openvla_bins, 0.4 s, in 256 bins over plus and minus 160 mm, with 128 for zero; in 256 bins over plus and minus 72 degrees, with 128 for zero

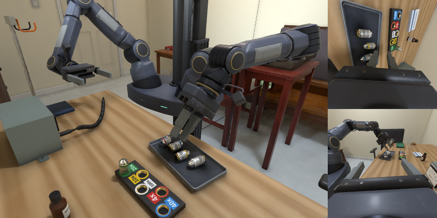R -244 -111 722, 83 30 -47, -55 32 -77, 110. L 40 64 516, -52 85 3, -64 -37 -67, 27. Camera 370, -1 -89 -45

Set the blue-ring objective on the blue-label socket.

128 128 128 128 128 128 255 127 121 142 169 57 124 63
